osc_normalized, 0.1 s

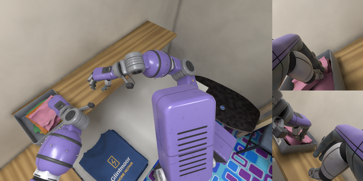R 528 -55 1288, 27 22 -94, 74 57 35, 24, tips 15 27 124, 21 66 125, 4 67 125, -12 67 122. L 642 103 1207, 49 3 -87, -87 -6 -49, 0, tips 14 -41 124, 22 -51 126, 5 -50 126, -13 -47 122. Base. Camera 157 121 1826, 36 -42 -83, -76 -65 0

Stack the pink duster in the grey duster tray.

[0.000, 0.000, 0.000, 0.000, 0.000, 0.000, 0.50, 0.000, 0.000, 0.000, 0.000, 0.000, 0.000, 0.000, 0.000, 0.000, 0.000, 0.000, 0.000, -0.018, 0.000, -0.006, 0.000, 0.000, 0.000, 1.00, 0.000, 0.000, 0.000, 0.000, 0.000, 0.000, 0.000, 0.000, 0.000, 0.000, 0.000, 0.000, 0.000, 0.000, 0.000]
